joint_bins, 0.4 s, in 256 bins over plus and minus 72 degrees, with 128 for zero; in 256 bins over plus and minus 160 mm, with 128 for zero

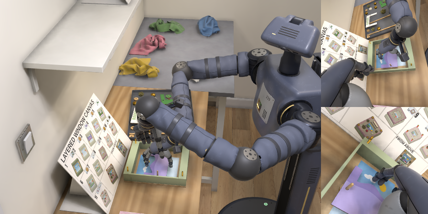R joints 81 16 -102 99 43 -88 107, 534 -14 36, 0 -1 -100, 96 -28 0, 84, tips 15 -3 124, 24 96 126, 7 96 125, -10 41 64, -22 39 59. L joints 100 36 -77 71 113 -96 -35, 561 187 311, -17 20 -97, -19 95 23, 96, tips 15 12 123, 21 -106 124, 4 -106 125, -13 -107 122, -28 -104 102. Torso joints 659. Base. Camera 653 1139 1165, -9 -81 -59, -99 13 -2

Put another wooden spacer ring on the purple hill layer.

137 130 135 133 138 121 124 225 128 128 128 128 128 128 128 128 128 128 128 129 128 128 128 128 128 128 128 128 128 128 255 128 128 128 128 128 128 128 128 128 128 128 128 128 128 128 128 128 128 128
